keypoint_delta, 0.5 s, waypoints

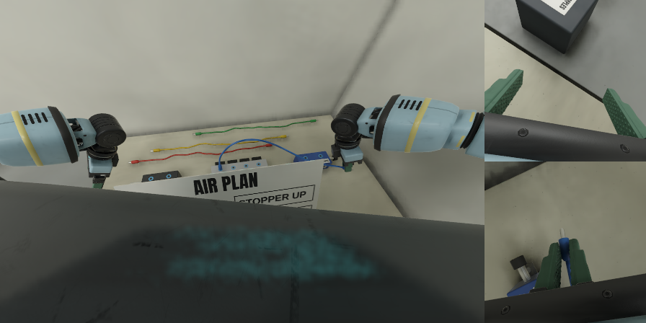R 382 496 320, 40 90 -16, -9 -14 -99, 12. L -493 473 255, -58 74 -33, -51 -2 86, 104. Base. Head 6 55. Camera 573, 0 82 57, 100 0 0

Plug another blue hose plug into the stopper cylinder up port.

R489450532414516466417514491 L583474578527503536456513564 B500500500
